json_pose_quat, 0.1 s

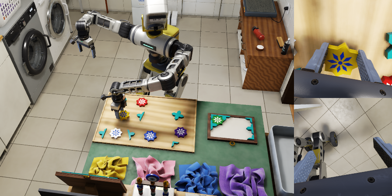R 280 -380 194, 0 0 -100, 0 -100 0, 110. L 478 39 44, 0 0 -100, -96 -29 0, 54. Base. Camera 1325 901 1413, -55 -42 -72, -58 81 -3
{"right": {"position": [0.280, -0.380, 0.194], "rotation": [0.000, -1.000, 0.001, 0.000], "gripper": 0.110}, "left": {"position": [0.478, 0.039, 0.044], "rotation": [0.000, 0.802, -0.598, 0.001], "gripper": 0.054}, "base": [0.000, 0.000, 0.000]}

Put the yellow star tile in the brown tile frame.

{"left": {"position": [0.471, 0.056, 0.061], "rotation": [0.000, 0.803, -0.596, 0.001], "gripper": 0.033}}
